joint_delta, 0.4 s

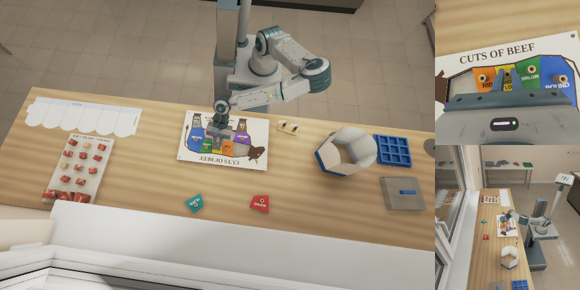R joints 61 63 -74 121 -69 -62 -96, -131 -511 900, -5 -56 -83, -99 10 0, 15. Torso joints 517. Base. Camera -85 -833 1827, -4 34 -94, 99 13 0

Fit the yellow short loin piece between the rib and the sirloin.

R500500500500500500500525 B500500500
